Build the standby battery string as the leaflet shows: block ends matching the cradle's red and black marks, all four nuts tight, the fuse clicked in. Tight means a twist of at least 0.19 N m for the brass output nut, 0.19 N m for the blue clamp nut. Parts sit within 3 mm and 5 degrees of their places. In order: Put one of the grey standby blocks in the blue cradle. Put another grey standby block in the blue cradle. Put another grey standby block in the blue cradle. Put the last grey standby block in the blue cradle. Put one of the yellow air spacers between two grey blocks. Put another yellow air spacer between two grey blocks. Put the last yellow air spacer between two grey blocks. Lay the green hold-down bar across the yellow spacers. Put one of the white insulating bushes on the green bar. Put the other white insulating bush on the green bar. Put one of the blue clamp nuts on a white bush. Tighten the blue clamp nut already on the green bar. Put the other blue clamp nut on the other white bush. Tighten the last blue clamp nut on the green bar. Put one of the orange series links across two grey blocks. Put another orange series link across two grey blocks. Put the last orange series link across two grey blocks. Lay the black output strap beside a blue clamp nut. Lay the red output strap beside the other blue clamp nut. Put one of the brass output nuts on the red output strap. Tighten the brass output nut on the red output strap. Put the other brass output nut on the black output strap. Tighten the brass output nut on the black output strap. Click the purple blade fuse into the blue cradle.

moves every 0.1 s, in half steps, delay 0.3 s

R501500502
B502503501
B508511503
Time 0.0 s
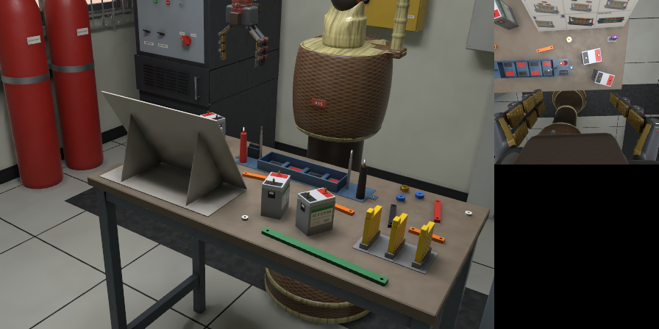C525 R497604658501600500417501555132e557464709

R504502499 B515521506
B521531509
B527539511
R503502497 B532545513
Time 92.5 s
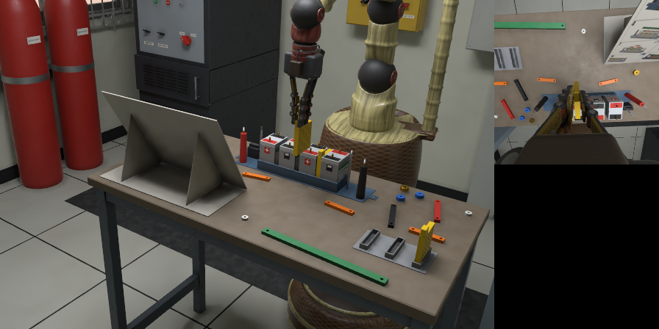C525 R535620585500600499417501556012e601512668

R489510596
R494528570
R498536538
R500534516
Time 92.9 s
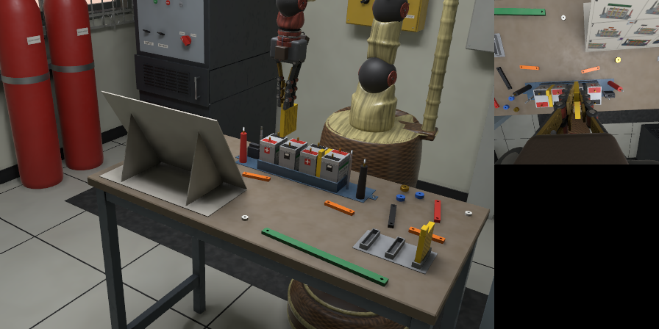C525 R529617609500600498417501556012e608510679

R502528506
R503518503
R504510501
R504506501
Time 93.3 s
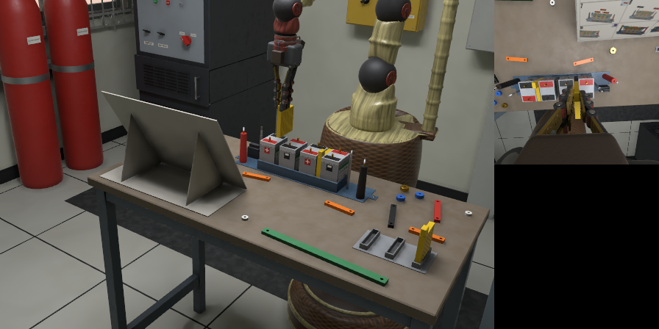C525 R528625616500600500418500557012e607510679

hold
hold
hold
hold
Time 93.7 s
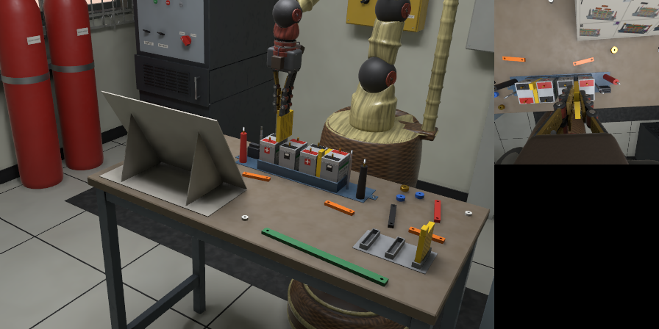C525 R528627616499600500418500557012e606510678

hold
R504502501
R504504501499500498500
R504506501
R504508501
R504510501
R503510503
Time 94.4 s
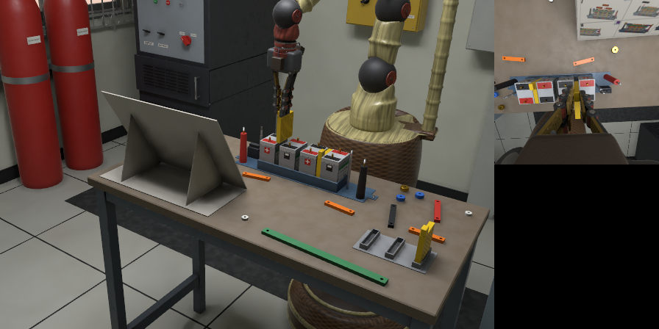C525 R528628616500600500418500557012e605511678

R502510501
R502510501
R502510501
R502510501
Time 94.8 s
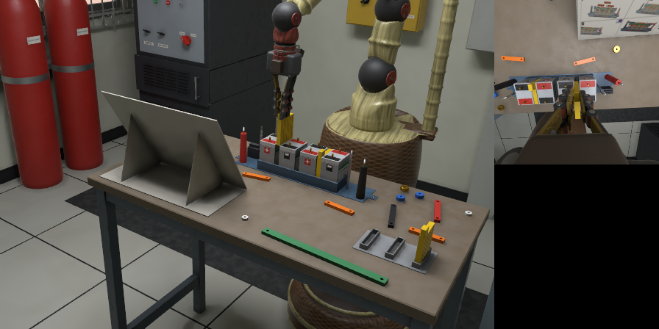C525 R528630616500600500418501557012e605511677

R502510501
R505510503
R505510503
R502510501
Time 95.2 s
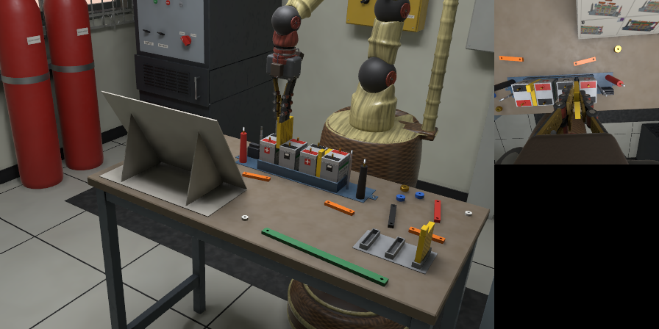C525 R528632616500600500418501557012e604511676

R502510501
R502510501
R502510501
R502510501
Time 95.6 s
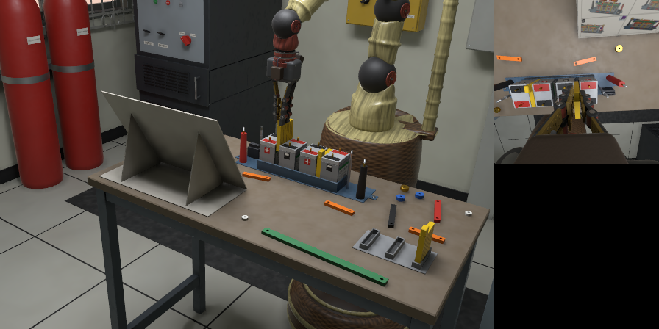C525 R528635616500600500418500557012e603512676

R502510501
R502510501
R504510501
R505510503
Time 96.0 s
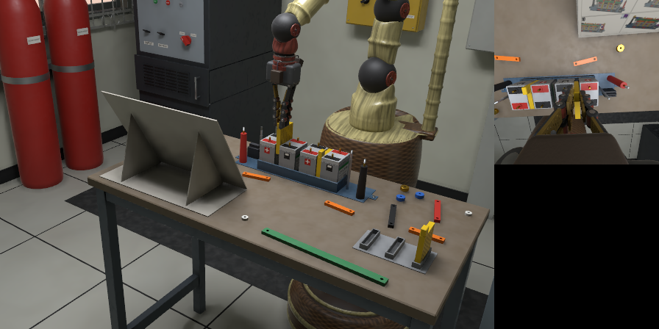C525 R528637616500600500418501557012e602512675

R503510503
R502510501
R502512501
R502510501
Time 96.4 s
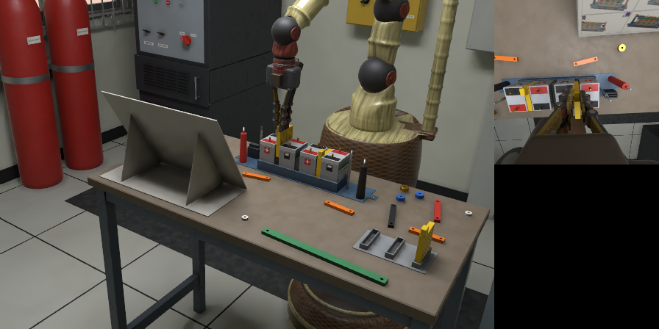C525 R528640616500600500418500557012e601513674

R502510501
R504510501
R504510501
R502510501
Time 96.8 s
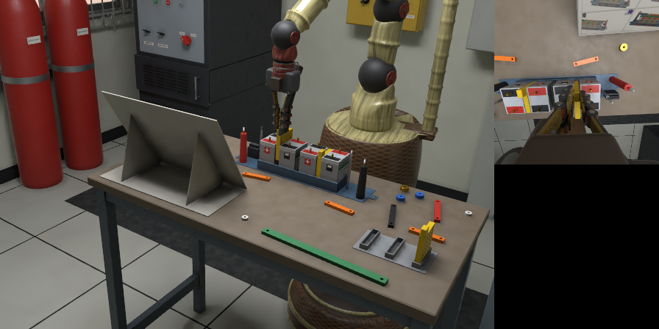C525 R528642616500600500418501557012e600513673

R502510501
R503510503
R505510503
R504512501
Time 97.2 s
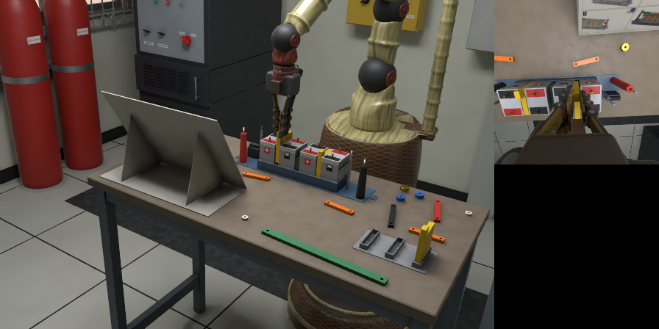C525 R528645616500600500418500557012e599514672

R502512501
R502510501
R502510501
R502510501
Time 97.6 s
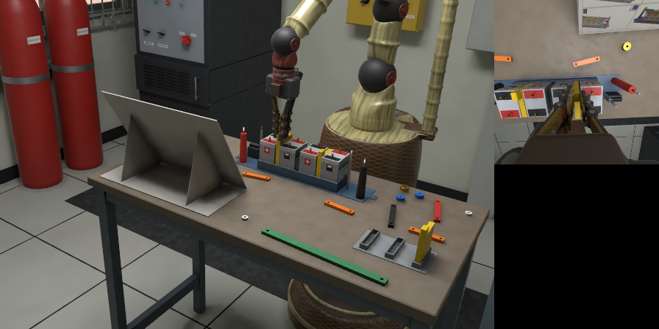C525 R528648616500600500418500557012e598514671

R502510501
R502508501
R502506501
R502500501
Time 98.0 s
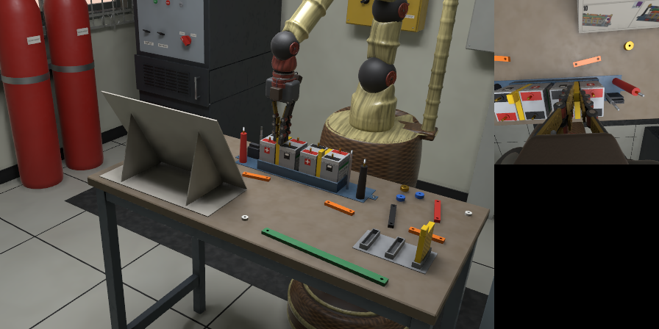C525 R528650616500600500418500557012e596515670

hold
hold
hold
hold
